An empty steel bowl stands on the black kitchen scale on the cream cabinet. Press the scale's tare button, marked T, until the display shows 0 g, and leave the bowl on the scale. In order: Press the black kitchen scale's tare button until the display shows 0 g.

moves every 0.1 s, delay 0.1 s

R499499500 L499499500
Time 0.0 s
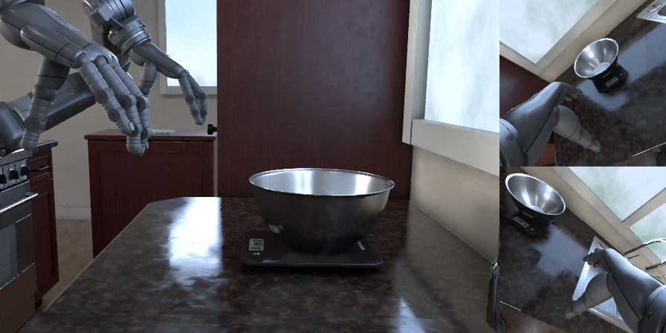C509 R456516377500600500600500497096t515488623i521606624m504606625r487607622l472604602e400499312 L462515471500600500400500503096t515512623i521394624m504394625r487393622l472396602e414495542

Lt507496501i500497499m500499500
Lt537473501i501491496m500491499r500496499
Lt557443487i503475486m500478495r498487495l497496497
Lt549419466i505470479m500462483r496472485l494491493
Lt509414454i504473478m500465480r496470480l490484486
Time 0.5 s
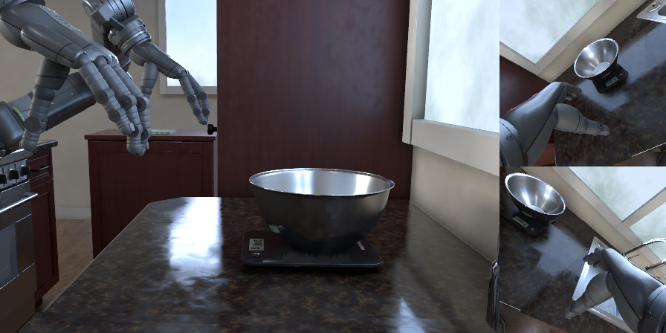C509 R456516377500600500600500497096t515488623i521606624m504606625r487607622l472604602e400499312 L462515471499600500400499503088t554486623i522384620m504383624r487388620l471395602e415495542

Lt485441465i503485485m500479484l491484485
Lt479471484i501495495m501492492r499491492l495493493
Lt488491497i501497497m501500499l498498497
Lt494502506i501506506m500529517r500512510l499502501
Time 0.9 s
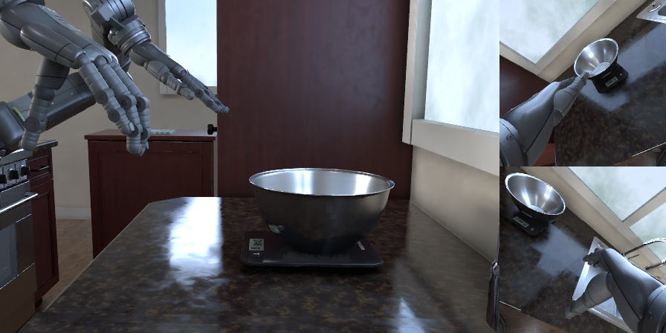C509 R456516377500600500600500497096t515488623i521606624m504606625r487607622l472604602e400499312 L462515470500600500400500503031t563401577i526361602m504349606r483358600l462380590e415495542

Lt491511513i502518514m500583513r503556522l502525513
Lt484517515i502526518m501605472r506596495l511566504
Lt477516511i502521512m501572442r506585451l516576470
Lt478509506r504543440l511548450
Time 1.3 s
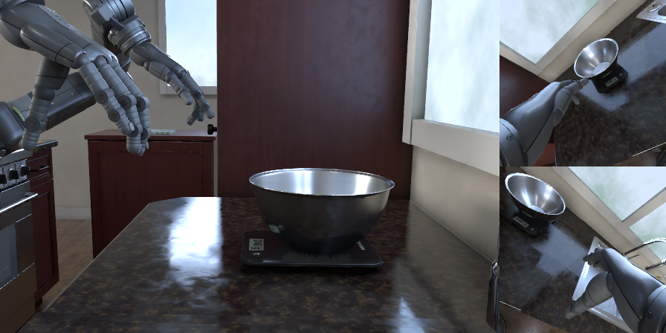C509 R456516377500600500600500497096t515488623i521606624m504606625r487607622l472604602e400499312 L462515470500600500400500503000t555412590i528378616m505436616r486419620l467415606e415495542

Lt486505501i500505502r501508464
Lt492506497m500500493r500500489
Lt501507497m500499495r500500496l501499496
L500502495500500499500
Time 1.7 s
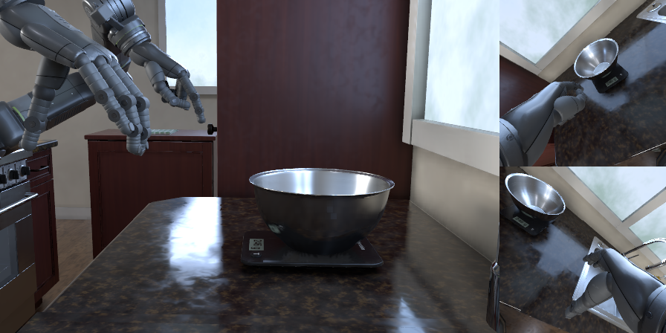C509 R456516377500600500600500497096t515488623i521606624m504606625r487607622l472604602e400499312 L462515471500600500400500503000t533417595i529390621m505460568r490463561l478463556e415495542

L502507486500499497500t500503500
L504515474500498495500
L504523463500498493500
L504530457500498492500
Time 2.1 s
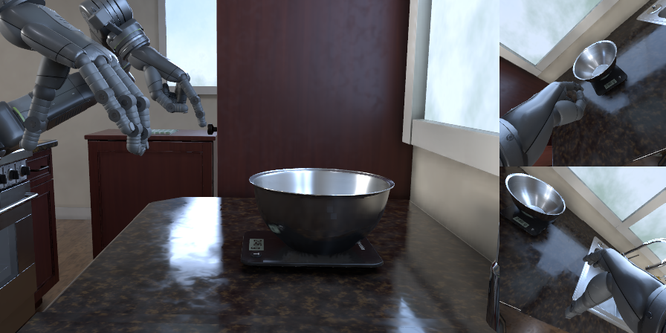C509 R456516377500600500600500497096t515488623i521606624m504606625r487607622l472604602e400499312 L463517467502600500400502502000t533421594i529390621m505459564r490463559l478462555e417495539

L503532455500498492500
L503535457500497492500e524500465
L504536460500497492500e523502464
L507540464500497492500e522506466
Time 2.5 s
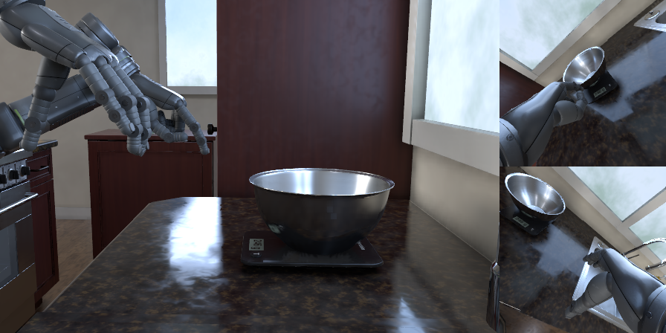C509 R456516377500600500600500497096t515488623i521606624m504606625r487607622l472604602e400498312 L466530449513599501401513499000t533422595i529390621m505459564r490463559l478462555e426495527

L512542469500498492500
L516540478500498493500
L519535487500498494500
L518527496
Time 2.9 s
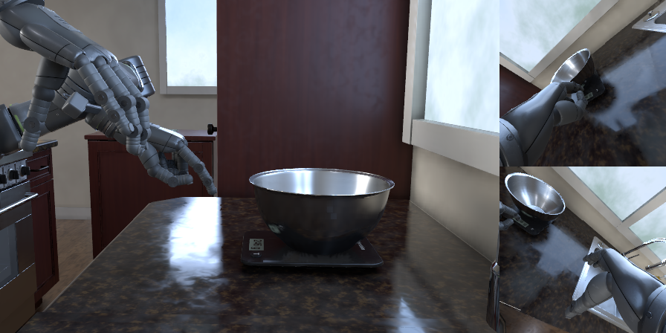C509 R456516376500600500600500497096t515488623i521606624m504606625r487607622l472604602e400499312 L470546437522597502403523495000t533422595i529390621m505459564r490463559l478462555e434500514

L515519500
L509510502499500499500
L504504502
hold
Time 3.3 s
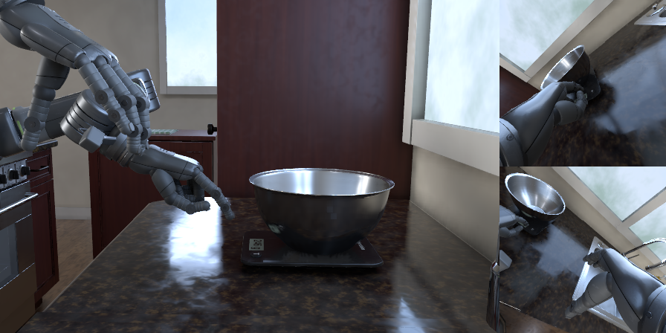C509 R456516376500600500600500497096t515488623i521606624m504606625r487607622l472604602e400498312 L476554435525597502403525494000t533422595i529390621m505459564r490463559l478462555e437505512

hold
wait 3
L498498502
hold
hold
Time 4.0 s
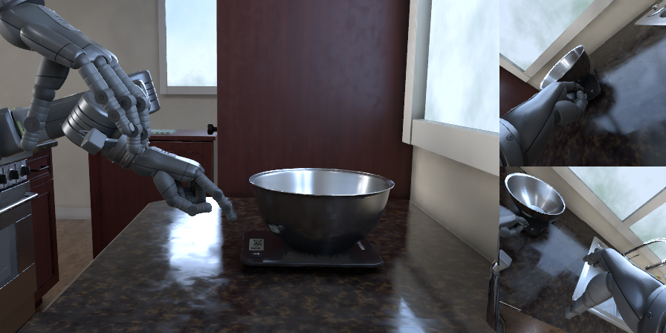C509 R456516376500600500600500497096t515488623i521606624m504606625r487607622l472604602e400499312 L477555435526597501404526494000t533422595i529390621m505459564r490463559l478462555e437505512

L499498501
hold
hold
L505504500
L516511499e503506497
